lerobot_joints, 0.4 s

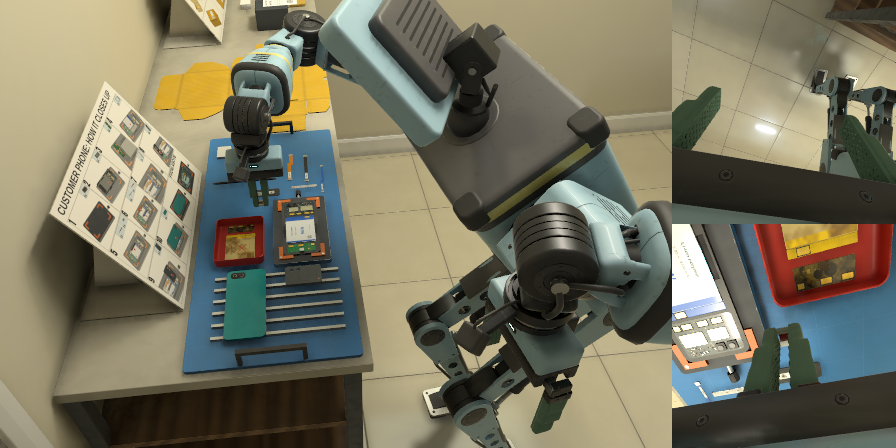R joints 143 47 -103 110 -78 87 -18, 493 -218 876, 0 0 -100, 98 -18 0, 10. L joints 70 125 -5 122 133 -101 24, 279 425 1066, 0 0 -100, 0 -100 0, 110. Torso joints 289. Base. Camera 557 736 1662, -17 -72 -68, -96 27 -4
{"right_j1.pos": 142.9, "right_j2.pos": 46.8, "right_j3.pos": -102.6, "right_j4.pos": 110.4, "right_j5.pos": -77.9, "right_j6.pos": 86.6, "right_j7.pos": -17.9, "right_grip.pos": 9, "left_j1.pos": 69.8, "left_j2.pos": 125.1, "left_j3.pos": -4.6, "left_j4.pos": 122.2, "left_j5.pos": 133.5, "left_j6.pos": -101.1, "left_j7.pos": 23.8, "left_grip.pos": 100, "t1.pos": 288.6, "forward.pos": 0.0, "left.pos": 0.0, "turn_left.pos": 0.0}

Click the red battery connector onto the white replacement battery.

{"right_j1.pos": 144.6, "right_j2.pos": 46.7, "right_j3.pos": -100.7, "right_j4.pos": 123.3, "right_j5.pos": -76.3, "right_j6.pos": 86.0, "right_j7.pos": -4.9, "right_grip.pos": 0, "left_j1.pos": 69.8, "left_j2.pos": 125.2, "left_j3.pos": -4.5, "left_j4.pos": 122.1, "left_j5.pos": 133.6, "left_j6.pos": -101.2, "left_j7.pos": 23.8, "left_grip.pos": 100, "t1.pos": 287.8, "forward.pos": 0.0, "left.pos": -0.2, "turn_left.pos": 0.0}
